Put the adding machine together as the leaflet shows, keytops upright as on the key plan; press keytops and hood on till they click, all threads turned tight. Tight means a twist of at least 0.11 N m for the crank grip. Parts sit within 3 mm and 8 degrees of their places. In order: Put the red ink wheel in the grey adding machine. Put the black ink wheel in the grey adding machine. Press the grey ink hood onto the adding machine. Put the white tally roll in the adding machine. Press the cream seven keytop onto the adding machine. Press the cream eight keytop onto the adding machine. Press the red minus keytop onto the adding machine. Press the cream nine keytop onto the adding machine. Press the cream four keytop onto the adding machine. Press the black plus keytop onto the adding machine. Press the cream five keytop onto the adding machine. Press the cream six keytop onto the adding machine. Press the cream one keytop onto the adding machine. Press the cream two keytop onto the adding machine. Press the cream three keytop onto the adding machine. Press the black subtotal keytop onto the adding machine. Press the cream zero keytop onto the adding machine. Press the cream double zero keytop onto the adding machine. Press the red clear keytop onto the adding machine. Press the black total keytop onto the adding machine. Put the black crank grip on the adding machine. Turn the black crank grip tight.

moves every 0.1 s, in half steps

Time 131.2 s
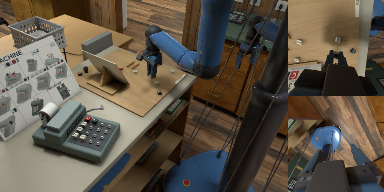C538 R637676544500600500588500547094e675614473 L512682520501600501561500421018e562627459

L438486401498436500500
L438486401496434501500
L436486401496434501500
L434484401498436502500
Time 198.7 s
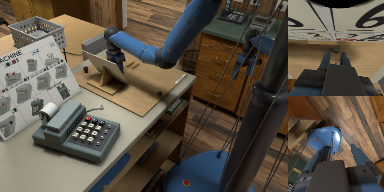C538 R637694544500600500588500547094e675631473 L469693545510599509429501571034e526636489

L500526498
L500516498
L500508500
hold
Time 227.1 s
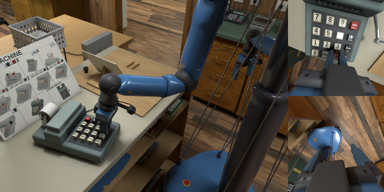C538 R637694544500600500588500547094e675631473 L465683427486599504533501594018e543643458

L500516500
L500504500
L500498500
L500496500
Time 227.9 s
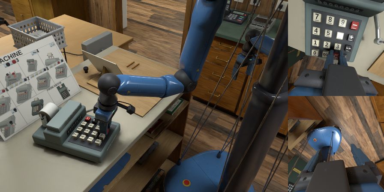C538 R637694544500600500588500547094e675631473 L465683427487599505533500594018e543644458

L500500500500502500505
hold
hold
hold
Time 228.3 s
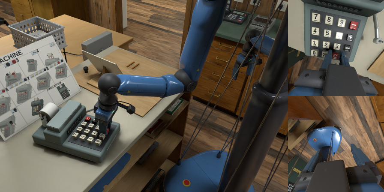C538 R637694544500600500588500547094e675631473 L465683427487599505534500594025e543643458

hold
hold
hold
hold
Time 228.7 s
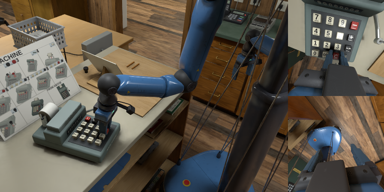C538 R637694544500600500588500547094e675631473 L465683427487599505534500594023e543643458

L502486500
L503472504500500500511
L509466519500498500500
L521466541500496498500
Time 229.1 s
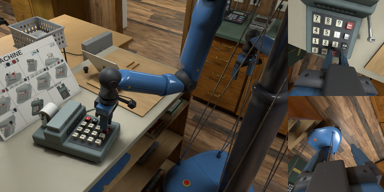C538 R637694544500600500588500547094e675631473 L467678430487599505533500595031e543644459

L536474571497492496500
L548486596495488495500
L553502605495482493500
L553512607495478493500
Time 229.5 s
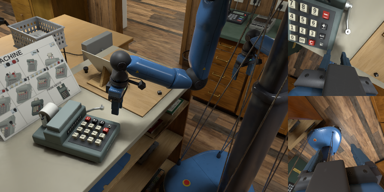C538 R637694544500600500588500547094e675631473 L477676451491600499522503598034e554645465

L553516607495478493500
L553516607495478495500
L551516607495478497500
L553514607495478497500
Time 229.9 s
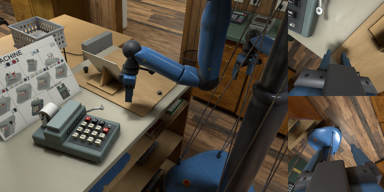C538 R637694544500600500588500547094e675631473 L488679475495600493505508600034e565644464

L561514604498476498500
L568514599500476502500
L577518589503476508500
L585522578508474511500
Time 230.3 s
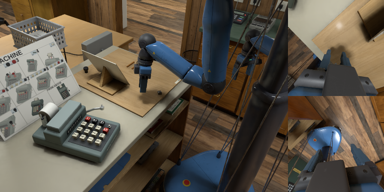C538 R637694544500600500588500547094e675631473 L504682496492599491486508599034e570643456

L591526563512478510500
L588528547512482510500
L572524531509488507500
L548518519
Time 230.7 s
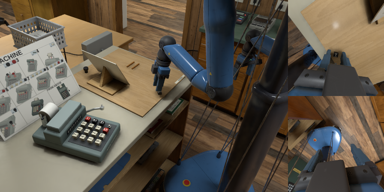C538 R637694544500600500588500547094e675631473 L521687505486599495475501597034e573640442

L524514510
L507510505
hold
hold
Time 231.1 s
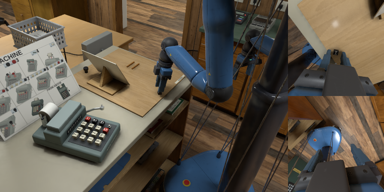C538 R637694544500600500588500547094e675631473 L523689506487599496475500597034e572640440

hold
L500512502
L499526504
L498530502
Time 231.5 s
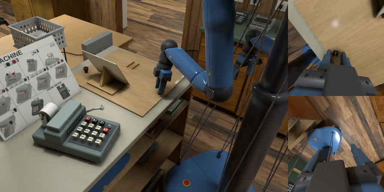C538 R637694544500600500588500547094e675631473 L523693506487599496475500597034e572640440

L500526500
L502516500
L500508500
hold
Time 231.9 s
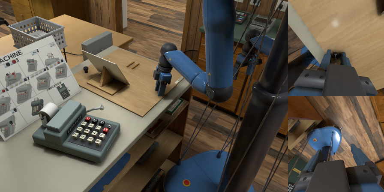C538 R637694544500600500588500547094e675631473 L523696506487599496475500597034e572640440

L500500500
L500500500500502500466
hold
hold
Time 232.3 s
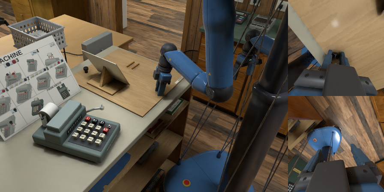C538 R637694544500600500588500547094e675631473 L523696506487599496475500597020e572640440

hold
hold
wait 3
L500484500
L498470500
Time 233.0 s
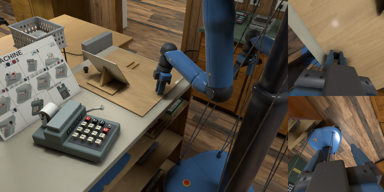C538 R637694544500600500588500547094e675631473 L523695506487599496475500597018e572640440

L479460495
L455456487498502498500
L430456469495510495500
L411460449491516491500
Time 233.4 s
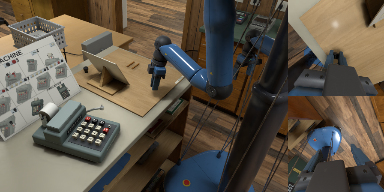C538 R637694544500600500588500547094e675631473 L514686502489599496479502598018e573641447

L404468432488522490500
L408474417490526489500
L418480404495526493500
L425484396499526496500
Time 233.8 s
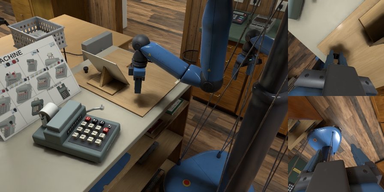C538 R637694544500600500588500547094e675631473 L494680485495600493497507600018e568644461

L430484394502528500500
L436484393505528503500
L440484390507528505500
L444486389507526509500
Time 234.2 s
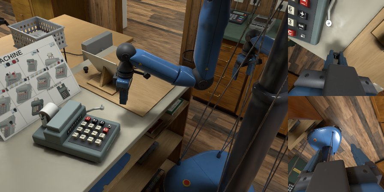C538 R637694544500600500588500547094e675631473 L480676461493600499518502598018e559645465

L446492389506524509500
L451498392504520510500
L462506413501512506500
L474514439501506504500
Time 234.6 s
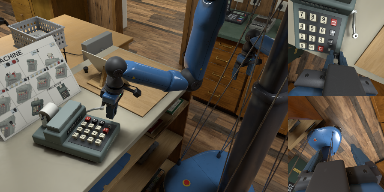C538 R637694544500600500588500547094e675631473 L470676439487599505532500595018e548644462

L485518470
L495518493
L500512500
L500508500
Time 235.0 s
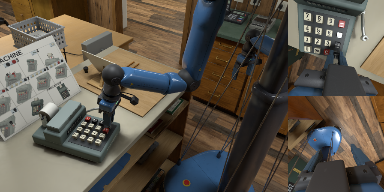C538 R637694544500600500588500547094e675631473 L468679435486599505533500594018e547644461

L500504500
hold
hold
hold
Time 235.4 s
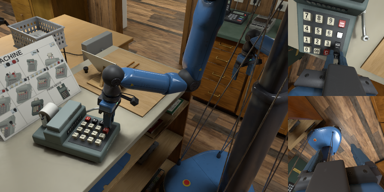C538 R637694544500600500588500547094e675631473 L468680435487599505533500594018e547644461

L500506500500502500500
L502514500
L502520502
L502522502
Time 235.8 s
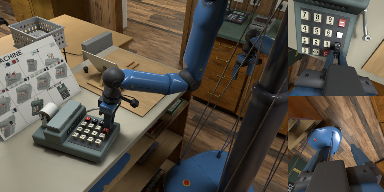C538 R637694544500600500588500547094e675631473 L468682435486599505534500594018e548644461

L502522500
L502524500
L502526500
hold
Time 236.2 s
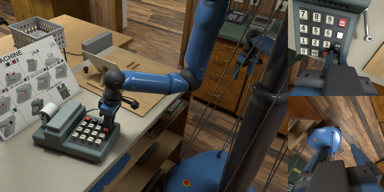C538 R638694544500600500588500547094e675631473 L468684435485599505534501594018e548644461

L500516500
L500506500
L500500500
L500496500
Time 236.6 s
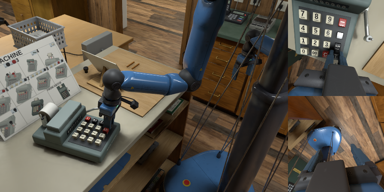C538 R637694544500600500588500547094e675632473 L468684435487599505534500594018e548644461

hold
hold
L500498500500500500510
L500500500500500500504
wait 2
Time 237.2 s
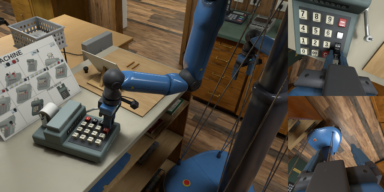C538 R637694544500600500588500547094e675631473 L468684435486599505534500594022e548644461

hold
hold
hold
L500486500
L498472502500502500522
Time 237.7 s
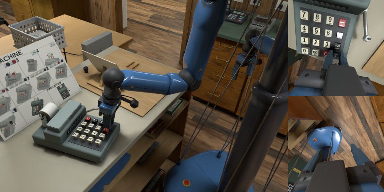C538 R637694544500600500588500547094e675631473 L468682435486599505534500594022e548644461

L491458518
L480450538500502500500
L462450567500506502500
L448458593500508502500
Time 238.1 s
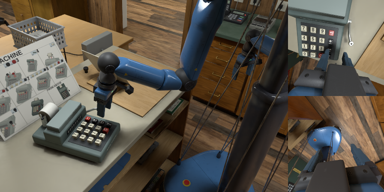C538 R637694544500600500588500547094e675631473 L462671446486599505537501593044e543644461

L440462607500508502500
L438466609501508504500
L438468609501510504500
L438466609501510504500
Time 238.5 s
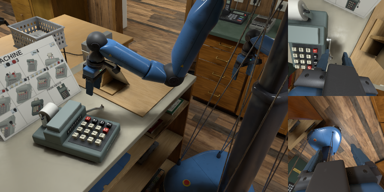C538 R637694544500600500588500547094e675631473 L448664470484599505543502590044e531641465

L438462609503508504500
L439460611503506504500
L441458611
L443456610502504500500
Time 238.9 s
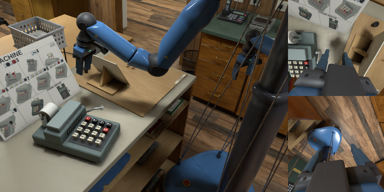C538 R637694544500600500588500547094e675631473 L436656491482598506546503589044e516635473

L447454610500506498500
L453454611500506498500
L461458613499506494500
L470466616496508490500
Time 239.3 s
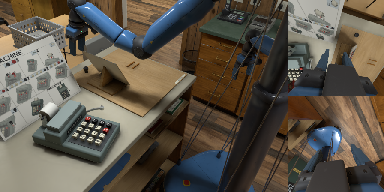C538 R637694544500600500588500547094e675631473 L424645519487599506551502586044e501623486

L479486621494508489500
L489510621494508487500
L499536609494508487500
L507554592494506489500
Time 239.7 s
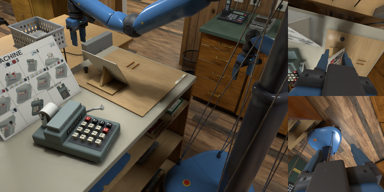C538 R637694544500600500588500547094e675631473 L422650544498600501556501583044e492606502

L510556565497504492500
L510548537
L506530515
hold
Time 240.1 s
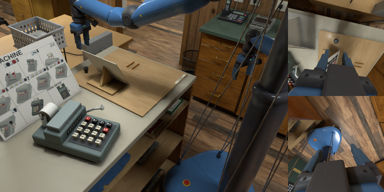C538 R637694544500600500588500547094e675631473 L424658552500600500557500582044e491600508

hold
hold
hold
R500508500e500508500 L500508500e498506500
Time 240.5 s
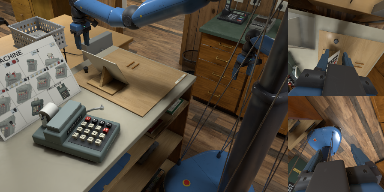C538 R637694544500600500588500547094e675631473 L424658552500600500557500582044e491600508

R500520500e500522500 L500522500e498520500
R500534500e500536500 L500534500e498534500
R500546500e500542500 L500546500e500540500
R500552500e500542500 L500552500e500540500
